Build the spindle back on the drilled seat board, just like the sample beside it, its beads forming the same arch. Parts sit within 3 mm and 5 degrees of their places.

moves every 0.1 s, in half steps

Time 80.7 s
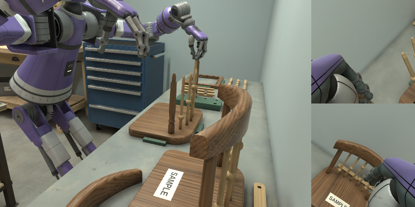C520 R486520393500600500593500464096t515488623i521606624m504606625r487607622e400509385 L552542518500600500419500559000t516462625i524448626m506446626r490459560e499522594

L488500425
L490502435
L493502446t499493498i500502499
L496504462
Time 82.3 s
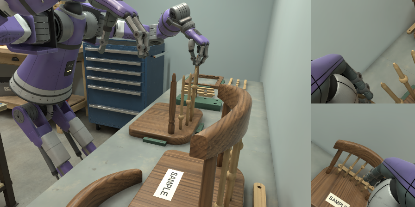C520 R486520393500600500593500464096t515488623i521606624m504606625r487607622e399509385 L549545499500600500419500559000t515461625i525448626m507445626r490460560e505524579

Lm500503499r500501499
hold
hold
hold
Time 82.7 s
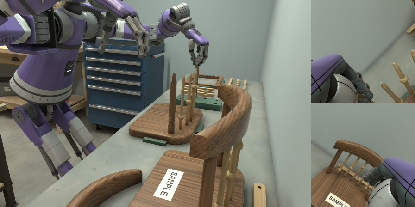C520 R486520393500600500593500464096t515488623i521606624m504606625r487607622e399509385 L549545499500600500419500559000t515461625i525448626m507444627r490461559e505524579

L502500502
L505502503
L505502505
L505500505
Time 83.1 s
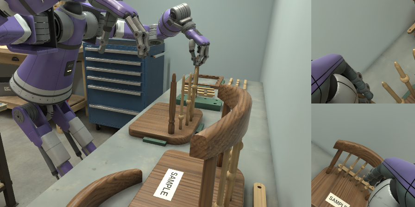C520 R486520393500600500593500464096t515488623i521606624m504606625r487607622e399509385 L550545499500600500419500559000t515461625i525448626m507444627r490461559e505524580

L505500505
L505500503
L505502503
L505502503
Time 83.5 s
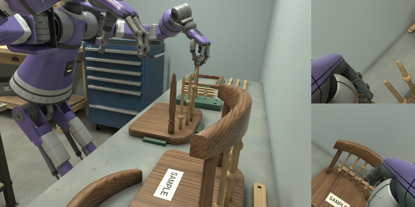C520 R486520393500600500593500464096t515488623i521606624m504606625r487607622e399509385 L551545500500600500419500559000t515461625i525448626m507444627r490461559e505524580

L503500504
hold
hold
hold
